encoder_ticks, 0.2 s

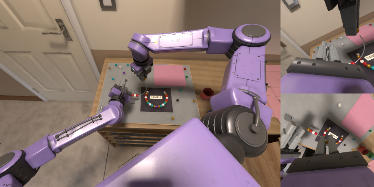R joints 104 64 70 117 55 101 12, 456 -276 986, 4 -11 -99, 15 -98 11, 14. L joints 58 12 84 97 -43 53 46, 494 -193 972, 72 -68 -14, -63 -56 -54, 13. Torso joints 804. Base. Head -32 58. Camera 108 -37 1505, 44 -28 -85, -54 -84 0
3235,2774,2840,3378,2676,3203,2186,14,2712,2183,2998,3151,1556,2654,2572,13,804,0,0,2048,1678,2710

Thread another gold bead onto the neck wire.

3226,2780,2836,3390,2670,3192,2198,0,2712,2182,2999,3151,1556,2654,2572,0,804,0,0,2048,1679,2710
